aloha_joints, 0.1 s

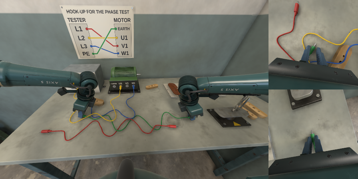R joints 114 54 -122 120 -95 95 -25, 387 -316 16, -1 -42 -91, -100 4 -1, 11. L joints 114 35 -123 107 -87 90 -27, 441 242 24, 2 42 -91, 100 -4 0, 22. Torso joints 246. Base. Head -4 35. Camera 117 -6 391, 81 -6 -58, -7 -100 0
[1.997, 0.617, -2.141, 1.868, -1.519, 1.573, -0.465, 0.20, 1.985, 0.946, -2.123, 2.096, -1.659, 1.661, -0.439, 0.10, 0.246, 0.000, 0.000, 0.000, -0.069, 0.619]

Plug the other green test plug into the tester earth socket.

[2.008, 0.619, -2.159, 1.905, -1.553, 1.539, -0.523, 0.20, 1.983, 0.946, -2.124, 2.095, -1.662, 1.659, -0.438, 0.00, 0.248, 0.000, 0.000, 0.000, -0.070, 0.619]
